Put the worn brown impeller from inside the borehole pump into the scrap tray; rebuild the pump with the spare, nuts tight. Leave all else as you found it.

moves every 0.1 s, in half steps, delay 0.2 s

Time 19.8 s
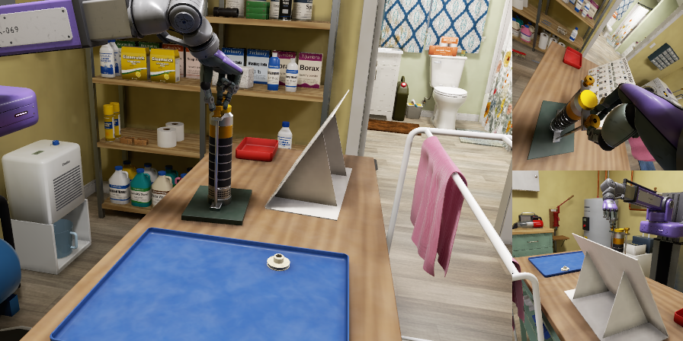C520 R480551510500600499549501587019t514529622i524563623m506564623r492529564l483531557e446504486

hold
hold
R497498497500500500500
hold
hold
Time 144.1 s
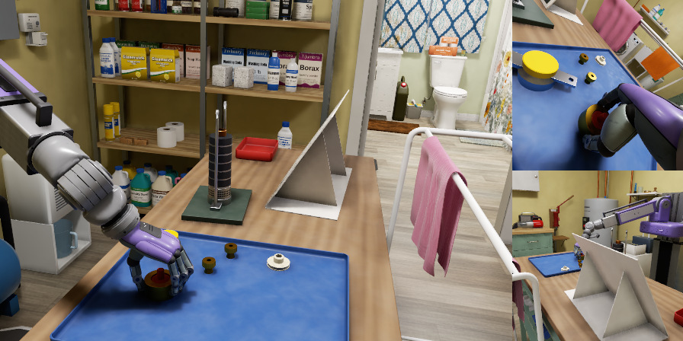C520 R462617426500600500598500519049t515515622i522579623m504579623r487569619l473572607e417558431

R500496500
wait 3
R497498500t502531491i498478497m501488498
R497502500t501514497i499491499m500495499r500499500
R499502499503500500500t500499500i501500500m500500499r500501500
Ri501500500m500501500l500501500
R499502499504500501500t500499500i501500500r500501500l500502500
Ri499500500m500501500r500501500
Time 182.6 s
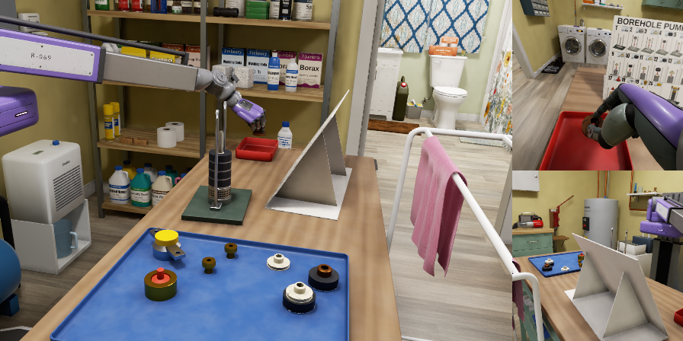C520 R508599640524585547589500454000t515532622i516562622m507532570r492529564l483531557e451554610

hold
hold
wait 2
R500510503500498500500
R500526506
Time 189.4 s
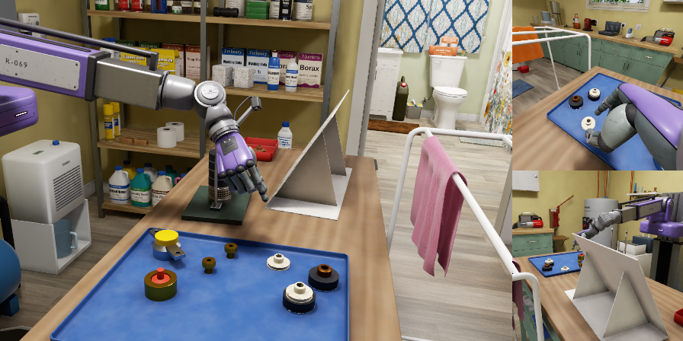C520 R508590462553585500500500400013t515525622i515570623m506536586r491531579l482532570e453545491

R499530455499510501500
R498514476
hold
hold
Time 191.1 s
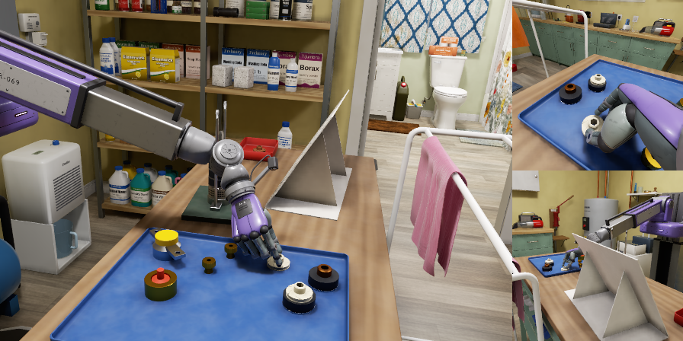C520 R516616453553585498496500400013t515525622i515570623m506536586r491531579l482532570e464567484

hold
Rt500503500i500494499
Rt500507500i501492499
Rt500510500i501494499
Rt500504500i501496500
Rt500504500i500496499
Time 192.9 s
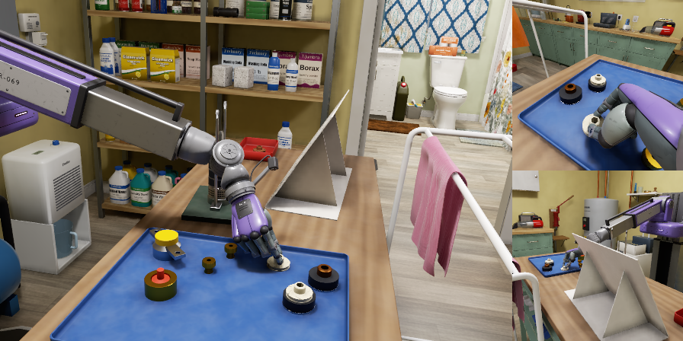C520 R517614452553585498496500400000t515534621i516564622m507532576r492529569l484530559e464566484

R494414506t501508498i501491498r500500496l500501498
R489404517500498500500
R482402530t501509498m500500497r500500497
R474406544500498500500
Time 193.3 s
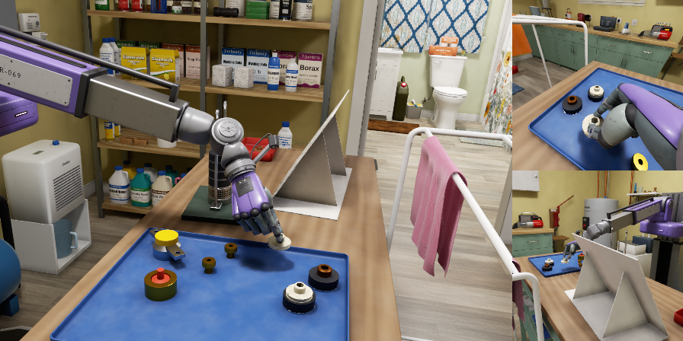C520 R516599454553585499497500400000t515534622i516563622m507532572r492529565l483531557e462552485

R469410556500498500500
R467414563
R467414563500498500500
R466414562500496500500
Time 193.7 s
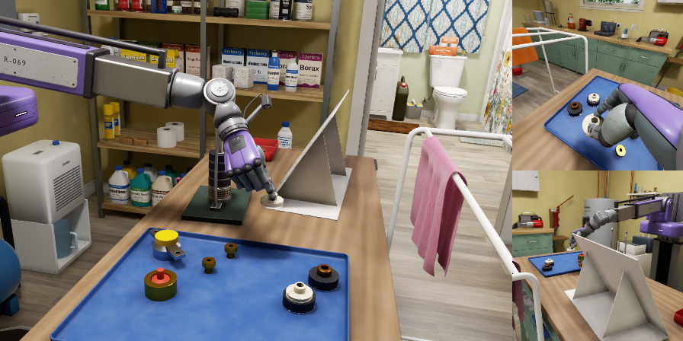C520 R510580465553585499498500400000t515534622i516563622m507532570r492529565l483531556e456536494

R466414562
R466414562500496500500
R466414564
R465420566
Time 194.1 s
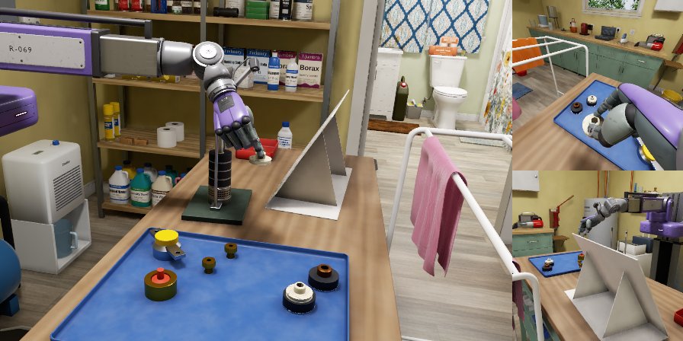C520 R503563478553585500500500400000t515534622i516563622m507532570r492529565l483531556e448522504

R462426572501498499500
R459442580501496499500
R454460589500496500500
R451482594
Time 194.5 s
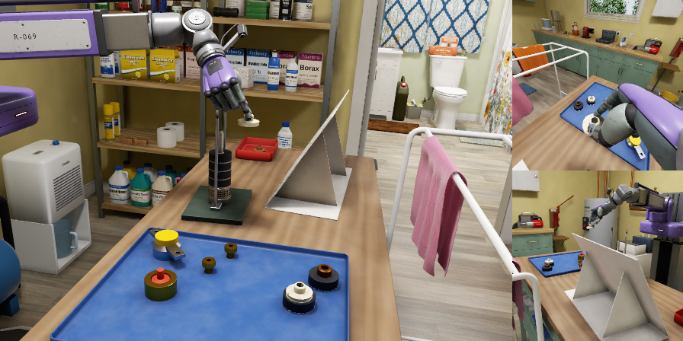C520 R496548493553585501502500400000t515534622i516563622m507532570r492529565l483531556e441510516

R451498594500498500500
R451508592500496500500
R455512584
R465512566
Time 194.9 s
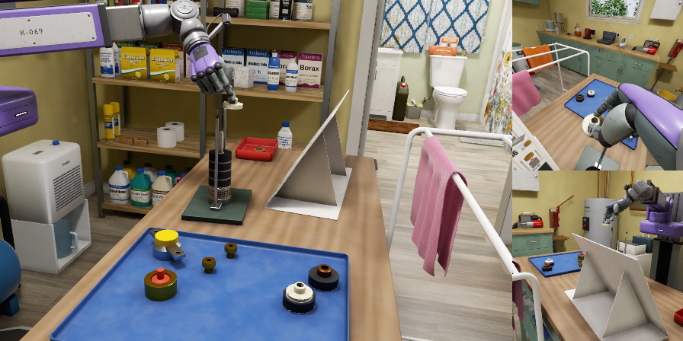C520 R487546510553585501503499400000t515534622i516563622m507532570r492529565l483531556e434508527

R477508544
R488504521
hold
hold
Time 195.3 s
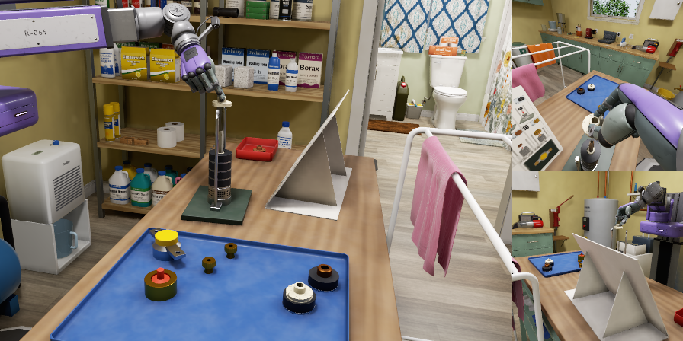C520 R481548523553585502504499400000t515534622i516563622m507532570r492529565l483531556e427510539

R500498497
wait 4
R498498496
hold
hold
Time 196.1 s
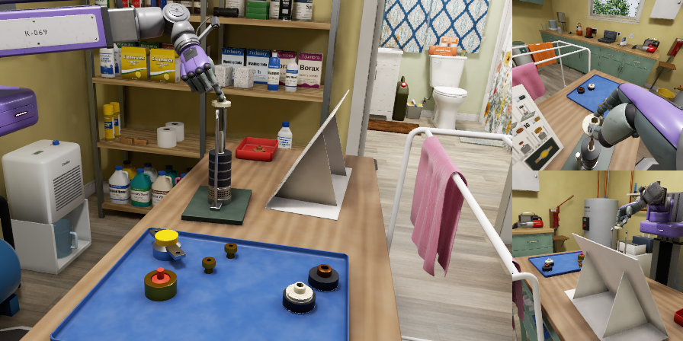C520 R481548523553585502504500400000t515534622i516563622m507532570r492529565l483531556e427510539

hold
R500516500500502500500
R499534501500506500500
R499550501500510500500
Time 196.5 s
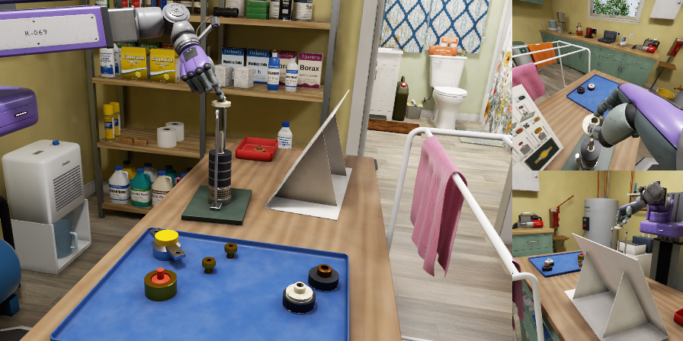C520 R481549522553585502504500400000t515534622i516563622m507532570r492529565l483531556e427510539

R499556501501512499500
R499552501500510500500
R499540501501506501500
R499530499
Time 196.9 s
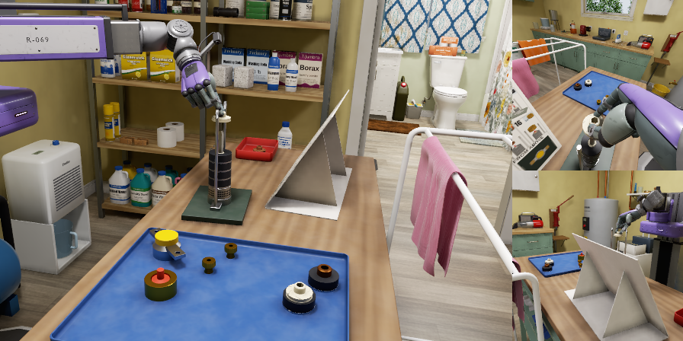C520 R481560523553585498497500400000t515534622i516563622m507532570r492529565l483531556e429520541

R497524497
R499522499500500500500
R499522499
R499530499
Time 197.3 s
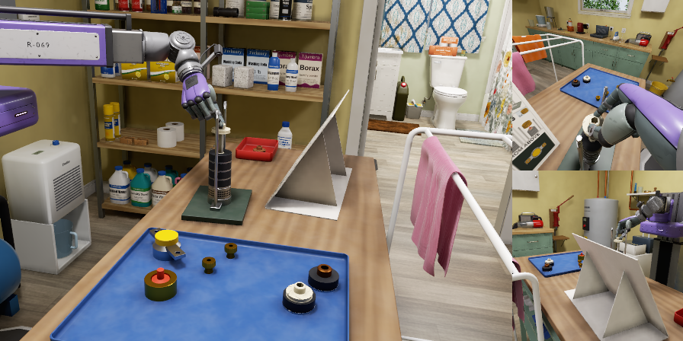C520 R481566523553585498496500400000t515534622i516563622m507532570r492529565l483531556e429525542

R499536499
R499540499
R499540499
R497530497
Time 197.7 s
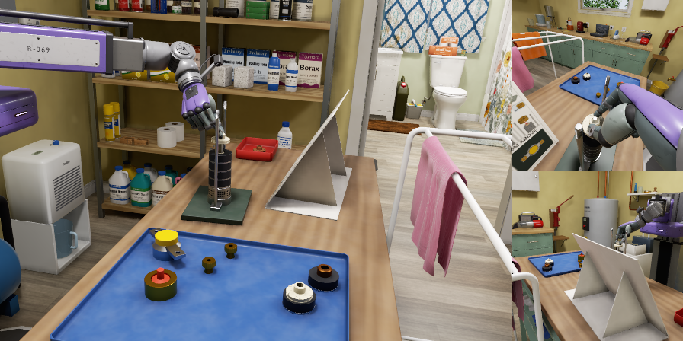C520 R481574523553585498496500400000t514534622i516563622m507532570r492529565l483531556e429531542

R499520499
R499508499
hold
hold
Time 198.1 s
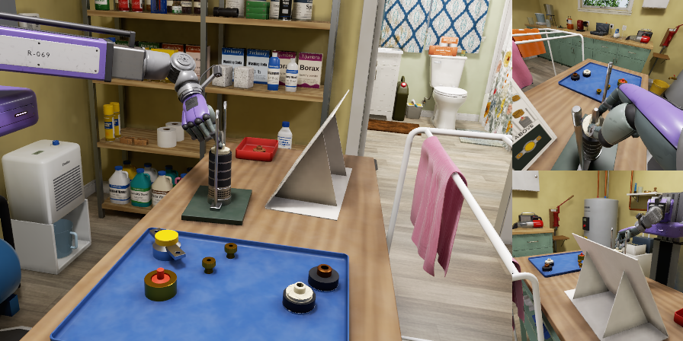C520 R481579523553585498496500400000t515534622i516563622m507532570r492529565l483531556e429535542

Rt501507498i501492499
R499500499500500497500t500503499i500497499r500500499
Rt500499500i500501500r500500499
R497500497500500497500r499500500
R499500499500500497500t500499500i500501500r499500500
R499498499500500497500t500499500i500501500r500500499
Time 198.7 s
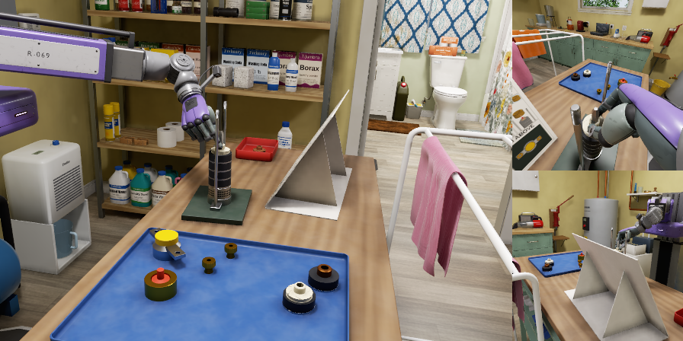C520 R481579523554584498496500400000t515533622i515564622m507532569r492529565l483531556e429535542

R499484499500500500500t500498500i500503500r501500500
R497468497500500503500t500496500i500505500
R482456496502500504500t500495500m500500503r500500502l500500502
R466454498t500494500m500499507r499500505l500499505
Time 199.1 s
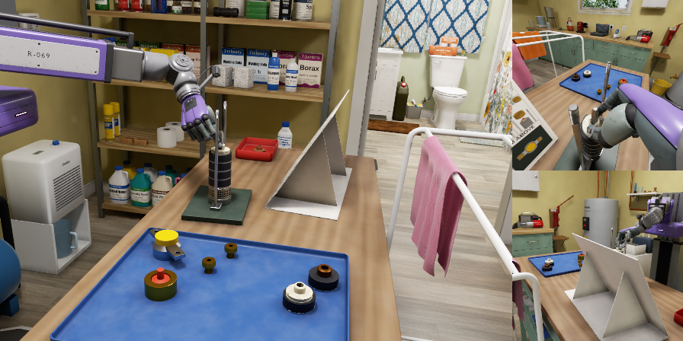C520 R481577523555584497496500400002t515532622i516566623m507532569r492529565l483531556e428533542

R460464498m500502508r499502509l499500506
R466476498m500501506l499501509
R480490498m499504510r500502506l500501507
Rr500501504l500501507
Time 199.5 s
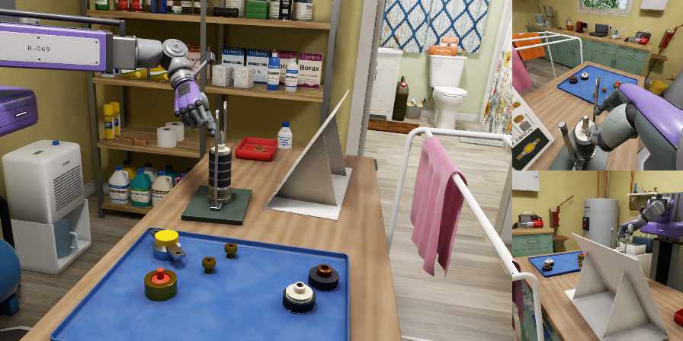C520 R474569523553585498496500400010t515526622i516570623m507533576r492529572l483531561e422527541

Rl500501502
R500498497m500501503r500501502l500501502
Rm500501502l500501502
R499486499t500495500i499505500
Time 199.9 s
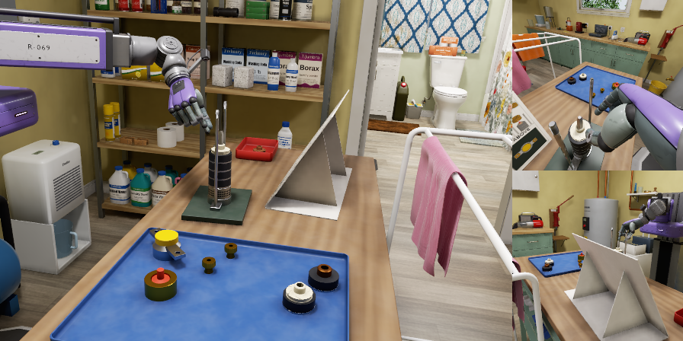C520 R473568523553585498496500400013t515525622i516570623m506536585r492531577l482532568e422527541

R499468499t500491500i499509500
R499440499t500489500i499511500l500500501
R500414497t500488500i500512500
R505402486t500488500i500511500
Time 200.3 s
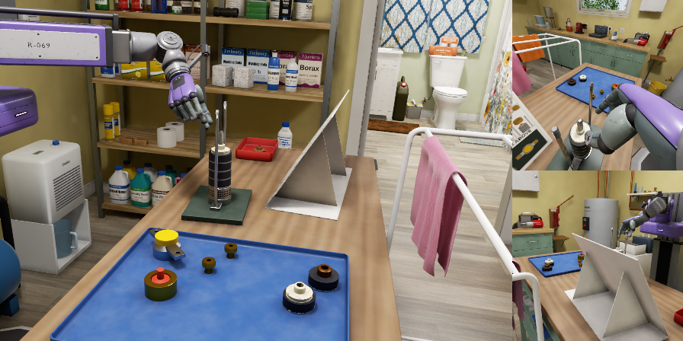C520 R473564523553585498496500400022t515519622i515576623m506537587r492532578l482533570e422524541

R515404464500498500500t500490500i500510499
R525430436500496500500
R536470410500494500500
R544500393499492499500i500501500
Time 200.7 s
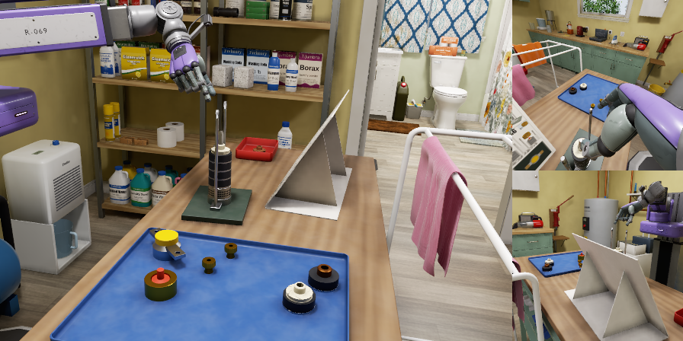C520 R476545517553585499497501400043t515505622i515590622m506537587r492532578l482532570e424507536

R544514390499492499500
R544520390499492499500
R543528394499492499500
R542540396499492499500
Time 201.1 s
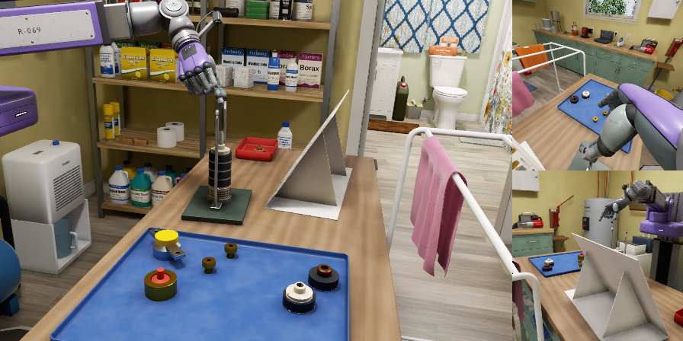C520 R485546495552585502503500400044t515504622i515591622m506537587r492532578l482532570e430508517

R540550400499492499500
R539560402500492497500
R539564404501492499500
R536566407500492500500
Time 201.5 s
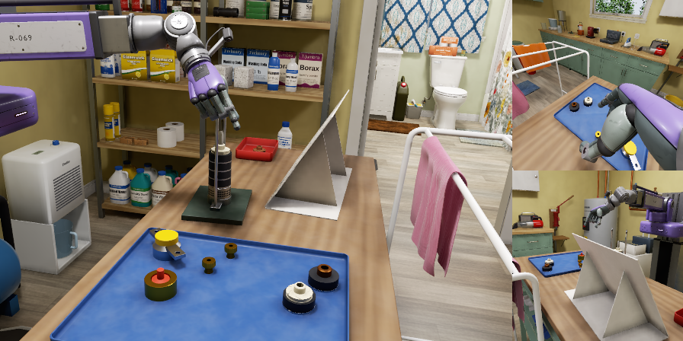C520 R494556475553585505509500400044t515504622i515591622m506537587r492532578l482532570e437516500

R536566407499492499500
R535568409499492499500
R536566410500492500500
R538568409500492500500
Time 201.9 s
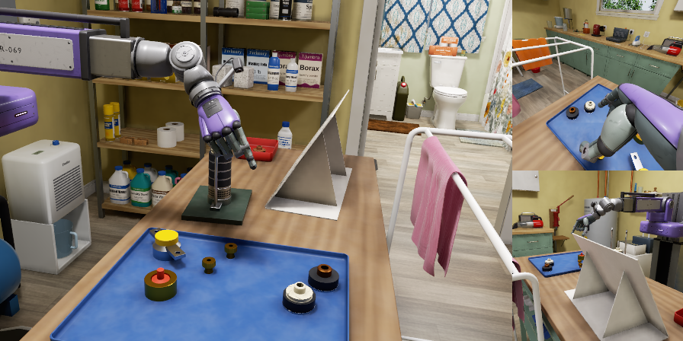C520 R502570457552585508515500401044t515504622i515591622m506537587r492532578l482532570e443527483

R536568407499492499500
R536568407499492499500
R536566410500492500500
R535566412500492500500
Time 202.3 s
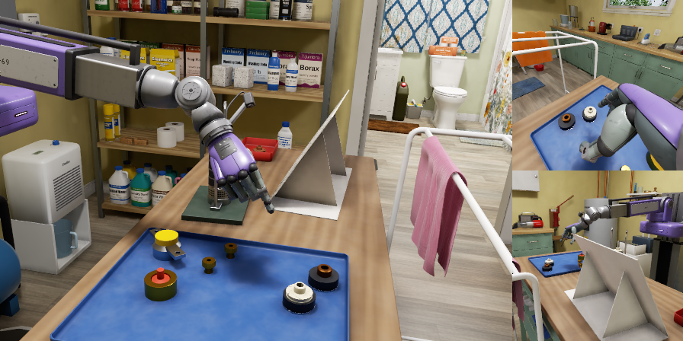C520 R510583439552585511521500402044t515504622i515591622m506537587r492532578l482532570e451539466

R533564413500492500500
R528554427500494497500
R521540446500496497500
R512524467
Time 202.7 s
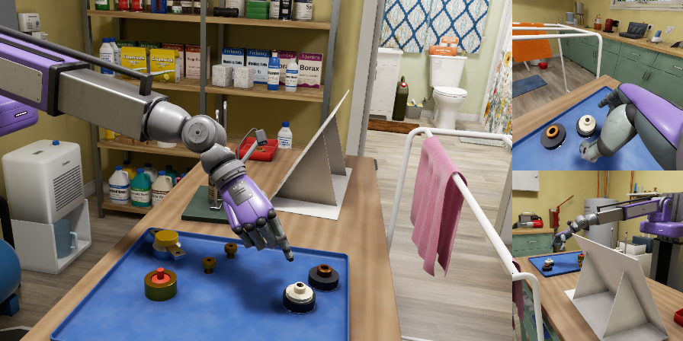C520 R517596422551585514527500404044t515504622i515591622m506537587r492532578l482532570e458550450

hold
hold
hold
hold
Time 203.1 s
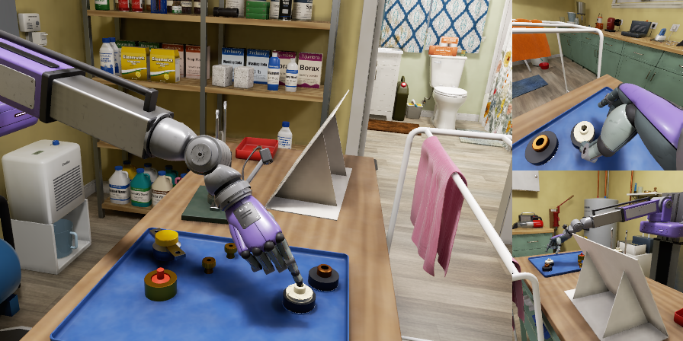C520 R518599418551585515527500404044t515504622i515591622m506537587r492532578l482532570e459553446

hold
hold
hold
R499498501
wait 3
R503512500
R509528503
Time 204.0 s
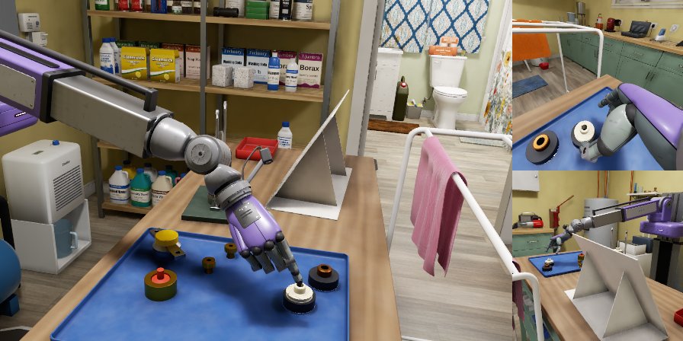C520 R519599418551585515527500404044t515504622i515591622m506537587r492532578l482532570e459553446

R517546505500498500500
R519554507
R517554505
R513548504
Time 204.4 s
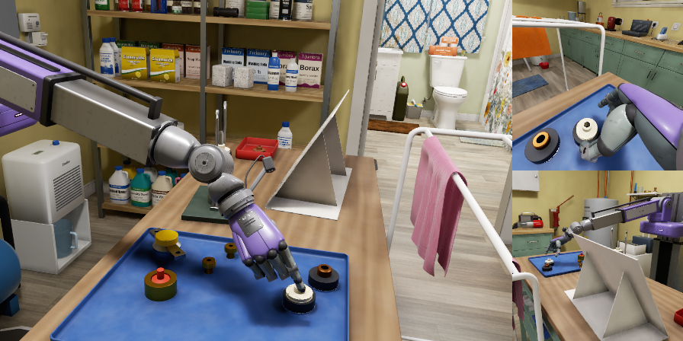C520 R521606419551585515528500404044t515504622i515591622m506537587r492532578l482532570e463561446

R506538503
R501526501
R500512500
hold
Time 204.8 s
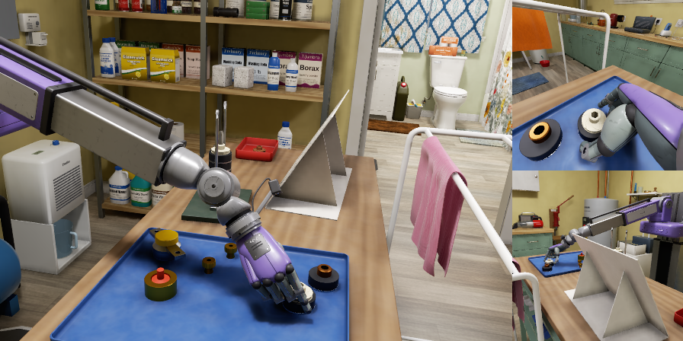C520 R524616420551585515528500404044t515504622i515591622m506537587r492532578l482532570e465568447

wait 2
Rt500503500i500497501
Rt500506500i500493501
Rt500510500i500490501
Rt500509500i500489501
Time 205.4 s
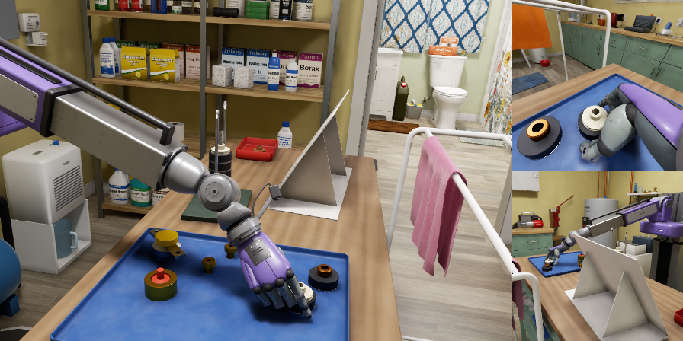C520 R524617420551585515528500404043t515505622i515590622m506537587r492532578l482532570e465569447

Rt500507500i500496500
Rt500499500
Ri500495500m500499499r500499498l500500499
Rt501503499i501489500m500498496r500499496l501499496
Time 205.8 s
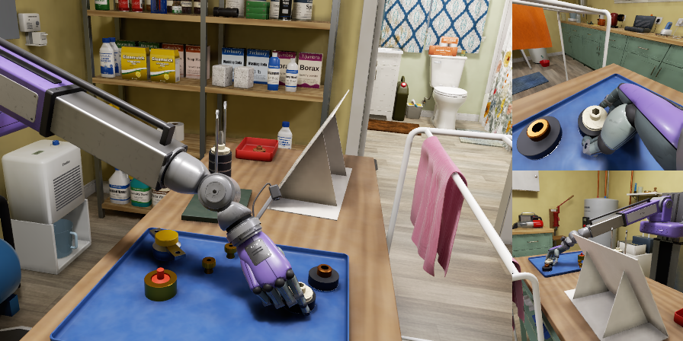C520 R524617420551585515528500404031t515513622i515582623m506537587r492532578l482532570e465569447

Rt501508499i501488500
Rt501510499i501491500m500498496r500499496l502499496
Rt500514498i501487499m500498496r500499496l501500496
Rm500498496r500499496l501500496
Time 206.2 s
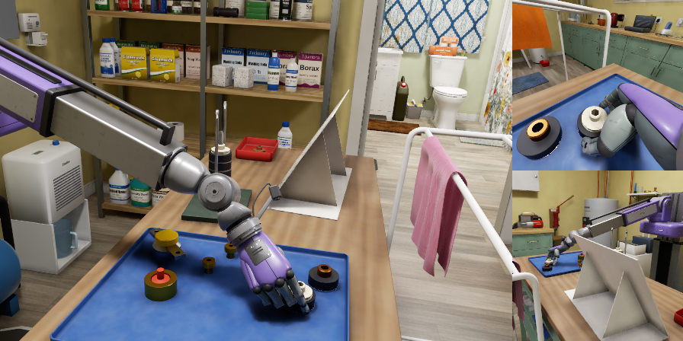C520 R524617420551585515528500404030t515511622i515578623m506535583r492531575l483532566e465569447

Rm500499496r500499496l501499496
Rt500512498m500499496r500499496l501500496
Rm501499496r500499496l500500496
R497494500m501499496r500499496l500500497
R497478500m500499496r500499496l500500498
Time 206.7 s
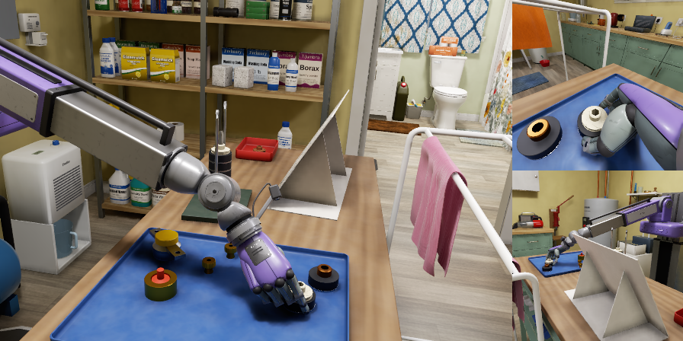C520 R524617420551585515528500404028t515512622i515578623m506533578r492529570l484531561e465569447

R499458501m500500496r500500496
R497432503
R496412507
R486406526500502500500m500501498r500500497
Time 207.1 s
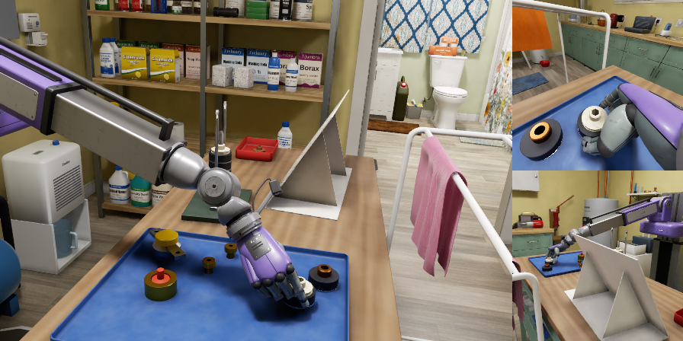C520 R524612420551585515528500404028t515512622i515578623m507532572r492528566l483531557e465562447

R478410549500504500500
R470420569500506500500
R465428580500506500500
R462432586500506500500
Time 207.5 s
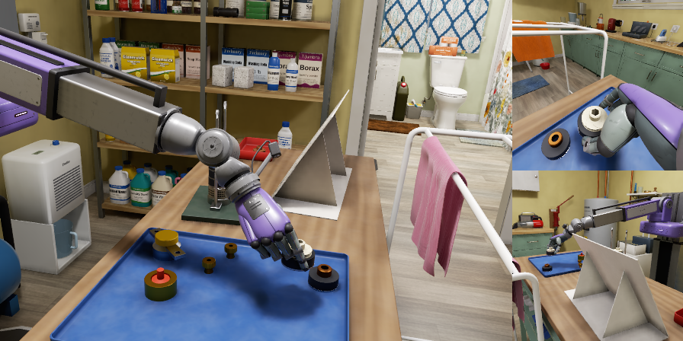C520 R521594427551585514526500404028t515512622i515578623m507533570r492528564l483531557e461547456

R462432586500506500500
R462434586500506500500
R462434586501506501500
R462434586501504501500
